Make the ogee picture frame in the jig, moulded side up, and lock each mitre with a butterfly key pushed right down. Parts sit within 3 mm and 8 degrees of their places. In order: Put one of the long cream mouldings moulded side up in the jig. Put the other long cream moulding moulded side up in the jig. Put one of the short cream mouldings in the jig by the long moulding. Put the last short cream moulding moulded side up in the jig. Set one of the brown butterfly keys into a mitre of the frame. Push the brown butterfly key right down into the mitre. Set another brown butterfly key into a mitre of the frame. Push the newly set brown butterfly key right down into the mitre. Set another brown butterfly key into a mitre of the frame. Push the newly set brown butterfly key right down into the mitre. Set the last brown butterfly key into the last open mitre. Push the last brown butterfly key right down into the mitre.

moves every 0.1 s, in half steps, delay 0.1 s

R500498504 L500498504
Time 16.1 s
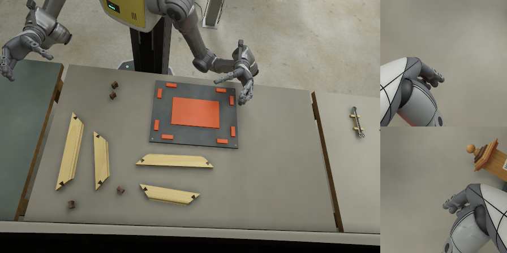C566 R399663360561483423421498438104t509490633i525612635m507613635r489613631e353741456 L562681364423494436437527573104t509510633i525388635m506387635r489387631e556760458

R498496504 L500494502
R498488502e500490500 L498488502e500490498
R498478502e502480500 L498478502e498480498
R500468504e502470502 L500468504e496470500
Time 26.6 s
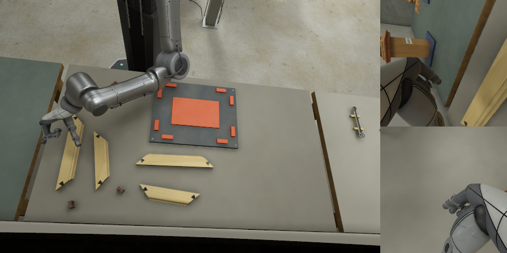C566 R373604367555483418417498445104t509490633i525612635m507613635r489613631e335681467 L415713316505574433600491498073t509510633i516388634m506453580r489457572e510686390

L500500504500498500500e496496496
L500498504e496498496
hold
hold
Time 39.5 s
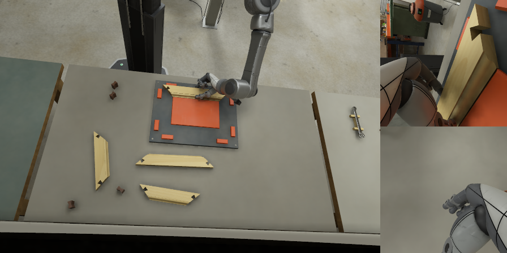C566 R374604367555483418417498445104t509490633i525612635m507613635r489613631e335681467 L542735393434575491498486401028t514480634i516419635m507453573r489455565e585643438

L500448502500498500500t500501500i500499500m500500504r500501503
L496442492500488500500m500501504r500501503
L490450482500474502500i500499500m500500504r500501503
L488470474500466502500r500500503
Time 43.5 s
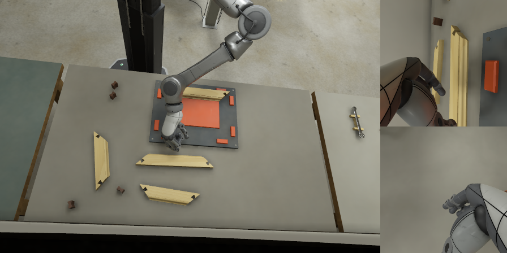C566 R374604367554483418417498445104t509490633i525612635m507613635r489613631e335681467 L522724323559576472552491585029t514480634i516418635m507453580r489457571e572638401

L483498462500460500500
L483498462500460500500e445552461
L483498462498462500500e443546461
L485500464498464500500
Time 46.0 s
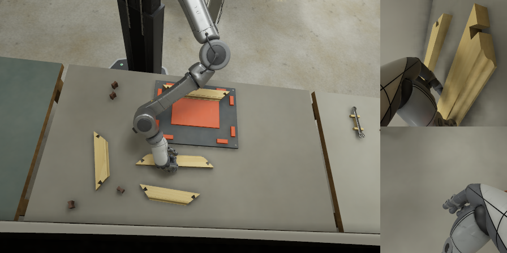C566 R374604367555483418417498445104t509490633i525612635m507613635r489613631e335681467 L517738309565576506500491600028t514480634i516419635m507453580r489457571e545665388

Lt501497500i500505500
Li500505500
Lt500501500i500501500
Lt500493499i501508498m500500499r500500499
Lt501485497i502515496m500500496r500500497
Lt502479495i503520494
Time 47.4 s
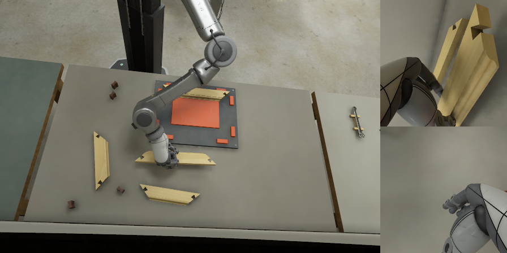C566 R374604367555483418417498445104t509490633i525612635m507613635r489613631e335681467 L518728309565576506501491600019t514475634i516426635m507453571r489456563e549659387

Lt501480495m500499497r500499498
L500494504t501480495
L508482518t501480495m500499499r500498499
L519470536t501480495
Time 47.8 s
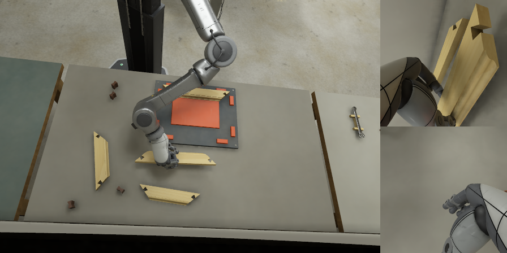C566 R374604367555483418417498445104t509490633i525612635m507613635r489613631e335681467 L518728309565576506500491600020t514475634i516426635m507452568r489455561e549659387

L539476563500502500500t501480495
L553490585502502500500t501480495
L558498593504502500500t501480495e565460547
L554498589504502500500t501480495e559452543
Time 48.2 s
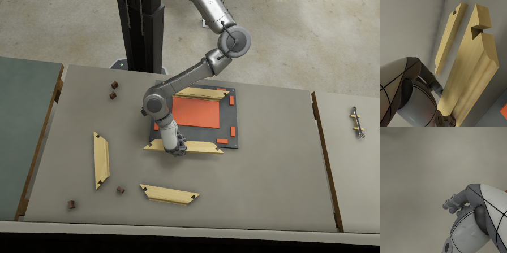C566 R374604367555483418417498445104t509490633i525612635m507613635r489613631e335681467 L526724323565576506502491600020t514475634i516426635m507452568r489453560e559654394

L549500579t501480495
L541506569504500500500t501480495
L531514553t501480495
L521522534t501480495
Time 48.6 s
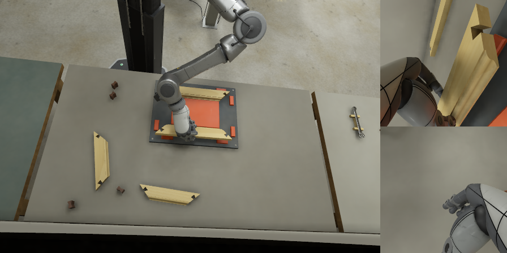C566 R374604367555483418417498445104t509490633i525612635m507613635r489613631e335681467 L536725338565576506503489599020t514475634i516426635m507452568r489453560e571645403

L510524518t501480495
L502520508t501480495
Lt501480495
L500500502t501480495
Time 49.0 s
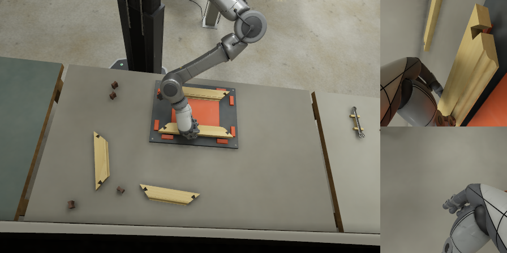C566 R374604367555483418417498445104t509490633i525612635m507613635r489613631e335681467 L538730341565576507503488599020t514475634i516426635m507452568r489453560e572646406

Lt501480495
L500498504t500480495
Lt500480495
L498504504500502500500t500480495
L498510502t500480495
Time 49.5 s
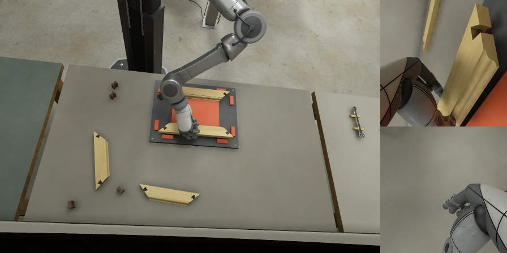C566 R374604367555483418417498445104t509490633i525612635m507613635r489613631e335681467 L538730341565576507503488599020t514475634i516426635m507452568r489453560e572646406

L500514502t500480495
L500514502t500480495
L500514504t500480495
L500512504t500480495
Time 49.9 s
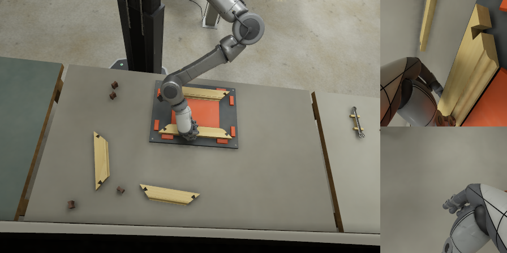C566 R374604367555483418417498445104t509490633i525612635m507613635r489613631e335681467 L538734341565576507504488599020t514475634i516426635m507452568r489453560e571649407

L500506502t500480495
Lt500480495
Lt500480495
Lt500480495
L500502504t500485496i502515496
Lt500495499i501505499
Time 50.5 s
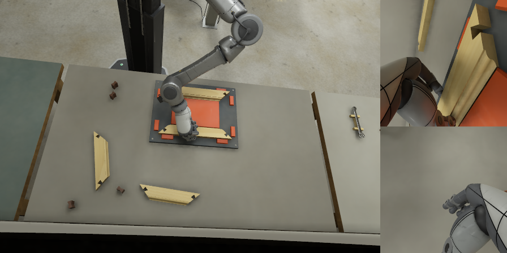C566 R374604367555483418417498445104t509490633i525612635m507613635r489613631e335681467 L538735341565576507504488599020t514475634i516426635m507452568r489453560e571650407

Lt500501500i500499500
hold
Li500499500
Lt500501500
Lt500502500i500498500
Lt499504500i500496500
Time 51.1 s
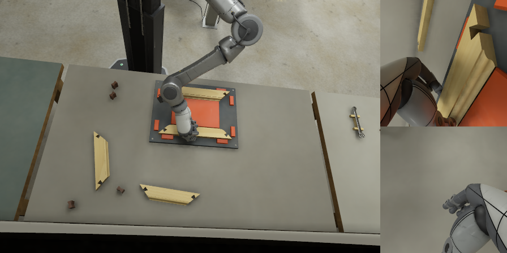C566 R374604367555483418417498445104t509490633i525612635m507613635r489613631e335681467 L538736341565576507504488599024t514478634i516423635m507452568r489453560e571650407

Li500496500
hold
Lt500499500
hold
L500492502
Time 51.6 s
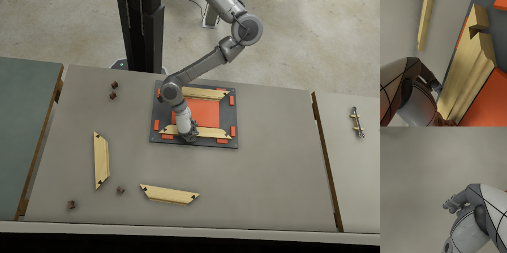C566 R374604367555483418417498445104t509490633i525612635m507613635r489613631e335681467 L538736341565576507504488599029t513481634i516420635m507452568r489453560e571650407

L500470502i501499500
L494446500500502500500t500501500i501498500m500501504r500501503
L464440493500514500500m500501506r500501506e502468482
L432448485498526500500i500499500m500500506e488484472
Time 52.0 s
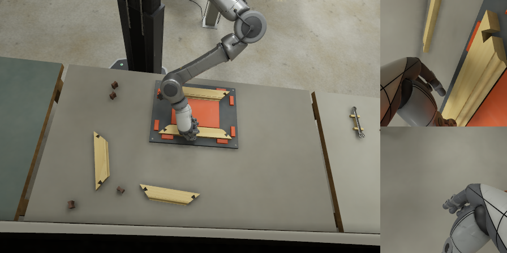C566 R374604367555483418417498445104t509490633i525612635m507613635r489613631e335681467 L537729341565576505505488599029t514480634i517418635m507452570r489454562e572647407

L412470479498534498500m500500507r500501506
L404488474500538498500m500500506r500502505
L402498472500540500500m500501505r500502504
L404498474498542502500
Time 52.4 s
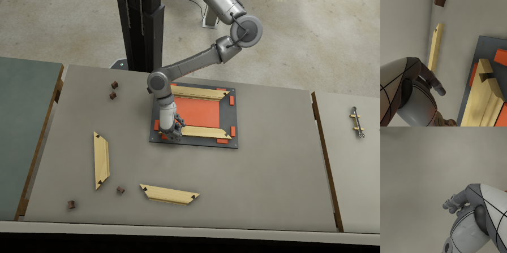C566 R373604367554483418417498445104t509490633i525612635m507613635r489613631e335681467 L519724335565575489530489595029t513481634i517418635m507453578r489456569e568647401

L404498474498542502500r500500501
L404498474498540502500m500500501r500500501
L404498474498540502500
L404498474498540500500e463512465
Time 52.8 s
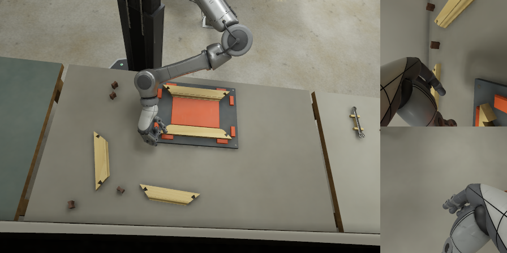C566 R374604367554483418417498445104t509490633i525612635m507613635r489613631e335681467 L498724328558575469556490582029t513481634i517418635m507453580r489456571e561653396

L404498474500540502500
L404498472500540502500
L404498472500542502500
L406498472498542502500
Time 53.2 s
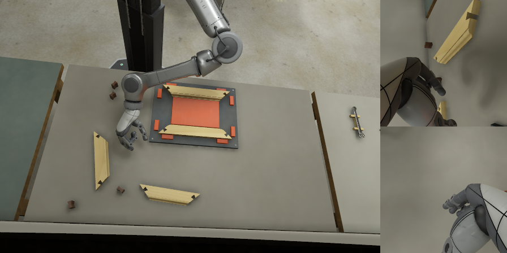C566 R374604367554483418417498445104t509490633i525612635m507613635r489613631e335681467 L478724321547575454577490563029t513481634i517418635m507453580r489456571e553655389

L406498474498540502500
L406498472500540502500
L410500472500540502500
L416502475500536504500
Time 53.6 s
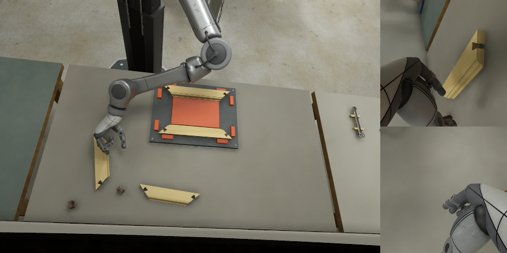C566 R374604367554483418417498445104t509490633i525612635m507613635r489613631e335681467 L457724314532575441592490538029t513481634i517418635m507453580r489456571e544657382

L432514481500530504500
L452524487500522502500
L476530496
L494526500e484514500
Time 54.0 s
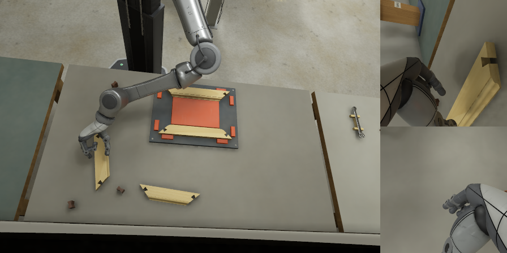C566 R374604367554483418417498445104t509490633i525612635m507613635r489613631e335681467 L444728310519575436598491519029t513481634i517418635m507453580r489456571e536658378

L500518502
hold
hold
hold
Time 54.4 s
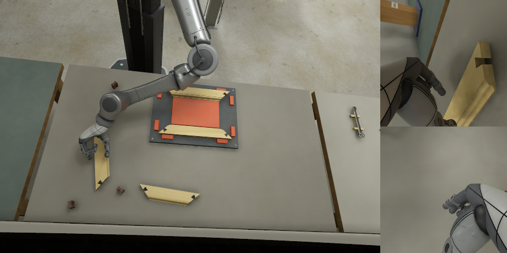C566 R374604367555483418417498445104t509490633i525612635m507613635r489613631e335681467 L444731310519575437598492519029t513481634i517418635m507453580r489456571e534660378

L500514504
L502530502500502500500
L500534502
L500528502
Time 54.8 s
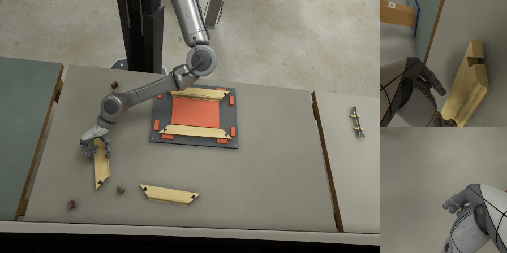C566 R374604367555483418417498445104t509490633i525612635m507613635r489613631e335681467 L444735310518575437598492518029t513481634i517418635m507453580r489456571e534662379

L500516504
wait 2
Lt500499500i499501500
Lt501496500i500505500
hold
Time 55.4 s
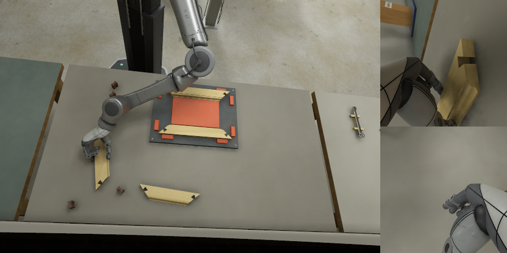C566 R374604367555483418417498445104t509490633i525612635m507613635r489613631e335681467 L444738310518575436598492518029t513481634i516418635m507453580r489456571e533665380

Lt501496500i500505500
Lt501496500i500505500
Li500505500
Lt500498500i500503500
Lt500492499i501509498m500500497r500500498
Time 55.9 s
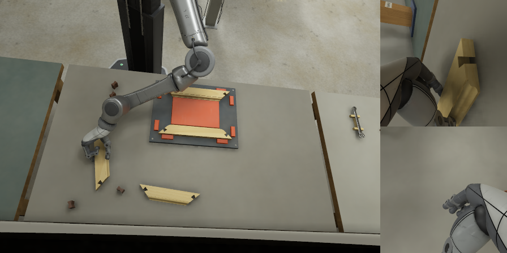C566 R374604367555483418417498445104t509490633i525612635m507613635r489613631e335681467 L444738310518575436598492518022t514477634i516424636m507453580r489456571e533665380

Lt501486497i502514496r500500497
Lt501485497i502515496m500500496r500500497
L500494502t501482496i502516496m500500497r500500497
L500480504t501483496m500500497r500500497
L500462504t501483496i502516496m500500497r500500497
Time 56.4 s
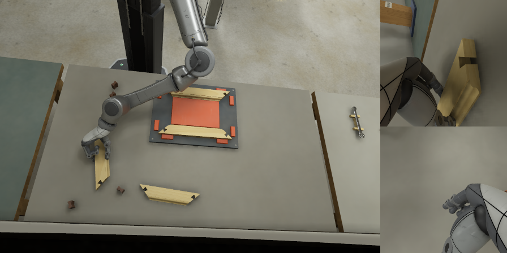C566 R374604367555483418417498445104t509490633i525612635m507613635r489613631e335681467 L444738310518575436598492518020t514475634i517426635m507453576r489456568e533665380

L498450502t501483496i502517496m500500497r500500497
L500448502t501481495i502518495m500500497r500499497
L498464504t501479494i502520494m500500497r500499497
Lt501479494i502521494m500500497r500499497
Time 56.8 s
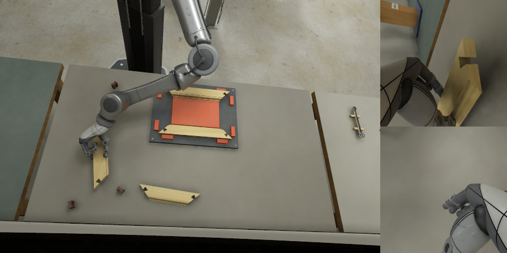C566 R374604367555483418417498445104t509490633i525612635m507613635r489613631e335681467 L444729310518575436598492518019t514475634i517426635m507453573r489456564e535660378

Lt502479495m500500497
L500498502t501479495m500499498r500499498
L502494504t501479494m500499498
L514482514t501479494r500498499
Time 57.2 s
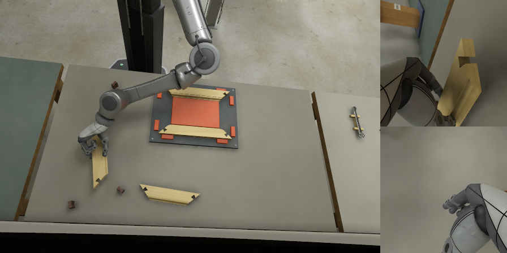C566 R374604367555483418417498445104t509490633i525612635m507613635r489613631e335681467 L444728310518575437598492518019t514475634i516426635m507453569r489455561e536658377

L527472530500502500500t501479494m500499499
L549478551500506500500t501479494
L567490569500508498500t501479494e569470533
L577498577500508498500t501479495e573470541
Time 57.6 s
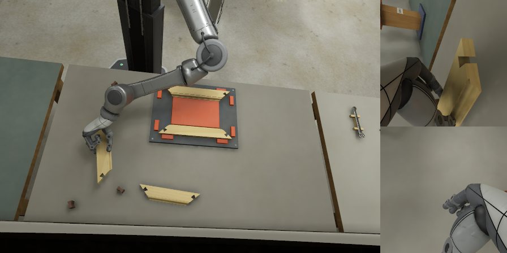C566 R373604367555483418417498445104t509490633i525612635m507613635r489613631e335681467 L449724315517575436598492516020t514474634i516426635m507451568r489453560e543655380

L579498579500508498500t501479495e573470547
L577500577500508498500t501479494e571468551
L577500577500508498500t501479494
L577500577500510498500t501479494
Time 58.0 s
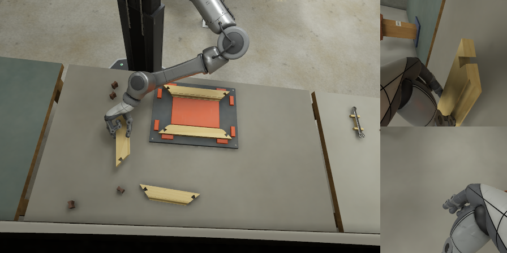C566 R374604367555483418417498445104t509490633i525612635m507613635r489613631e335681467 L466724331514575435599491511020t514475634i516426635m507451568r489453560e559648390

L577500577500508498500t501479494
L577498577500508498500t500479494
L577498577500508498500t500479494
L577500577500508498500t500479494
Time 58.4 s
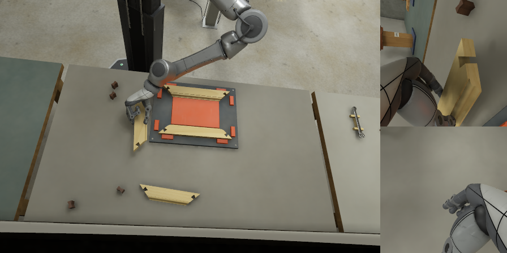C566 R374604367555483418417498445104t509490633i525612635m507613635r489613631e335681467 L481724347511575434599490504020t514474634i516426635m507451568r489453560e573640403

L573502573500508498500t500479494i504521494
L565502565500508498500t500479494
L557502557500506500500t500479494e531480569
L545506545500504500500t500479495e523492560
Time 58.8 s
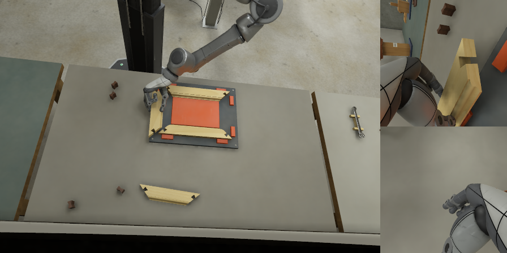C566 R374604367555483418417498445104t509490633i525612635m507613635r489613631e335681467 L496724362507575434599488498020t515474634i517426635m507451568r489453560e583632419

L533512535t500479495e515508552
L518518520500502498500t500479495
L506518508t500479494
Lt500479494
